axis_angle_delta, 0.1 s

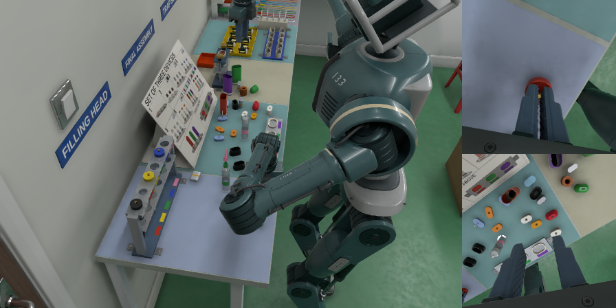R 420 -420 317, -1 0 -100, -35 -94 0, 32. L 279 54 30, 1 0 -100, -99 -17 -1, 5. Base. Camera 244 899 991, 12 -72 -69, -99 -16 0

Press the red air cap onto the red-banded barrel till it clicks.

right position: -0.1 2.3 -0.7; rotation: 0.99 0.16 0.00 1.0; gripper: 2.9
left position: 0.5 0.3 1.9; rotation: -0.52 -0.85 0.07 0.1; gripper: 0.0
base: 0.0 0.0 0.0
